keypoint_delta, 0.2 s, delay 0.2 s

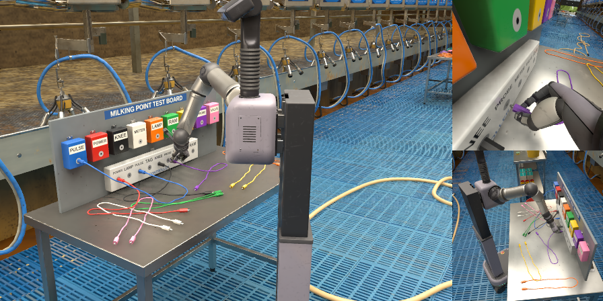R -241 656 1954, -58 78 24, 60 21 77, 4, tips 14 26 104, 13 48 106, 5 38 53, -8 37 47. Base. Camera 1530, 0 30 95, 100 0 0

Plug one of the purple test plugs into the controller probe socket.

R494501505500500503494498496t502512496i502487495m500500500r500500500
